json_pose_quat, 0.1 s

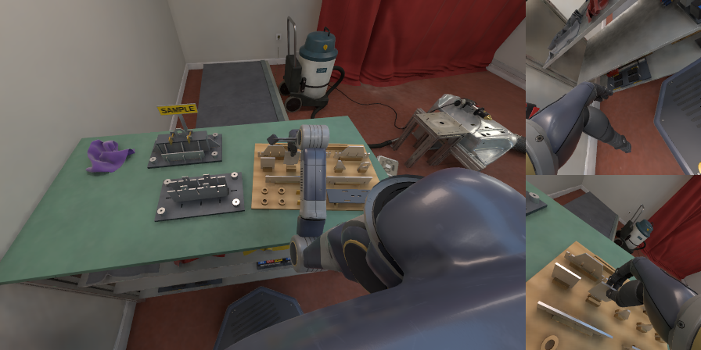R 496 -375 981, 10 -5 -99, 88 -46 11, 0, tips 15 41 124, 24 54 125, 6 54 125, -10 41 57, -22 41 51. L 92 271 523, 0 0 -100, -100 0 0, 96, tips 15 12 123, 21 -106 124, 4 -106 125, -13 -107 122, -28 -104 102. Base. Head -28 52. Camera 98 -35 1504, 54 -29 -79, -47 -88 0
{"right": {"position": [0.496, -0.375, 0.981], "rotation": [0.048, 0.854, 0.517, 0.029], "gripper": 0.000, "thumb": [0.015, 0.041, 0.124], "index": [0.024, 0.054, 0.125], "middle": [0.006, 0.054, 0.125], "ring": [-0.010, 0.041, 0.057], "little": [-0.022, 0.041, 0.051]}, "left": {"position": [0.092, 0.271, 0.523], "rotation": [0.001, 0.707, -0.707, 0.000], "gripper": 0.096, "thumb": [0.015, 0.012, 0.123], "index": [0.021, -0.106, 0.124], "middle": [0.004, -0.106, 0.125], "ring": [-0.013, -0.107, 0.122], "little": [-0.028, -0.104, 0.102]}, "base": [0.000, 0.000, 0.000], "head": [-0.489, 0.914]}

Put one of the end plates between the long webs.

{"right": {"position": [0.497, -0.355, 1.001], "rotation": [0.046, 0.825, 0.562, 0.031], "thumb": [0.017, 0.063, 0.115], "index": [0.021, 0.043, 0.120], "middle": [0.005, 0.044, 0.119], "ring": [-0.010, 0.043, 0.056], "little": [-0.021, 0.042, 0.050]}, "head": [-0.487, 0.914]}
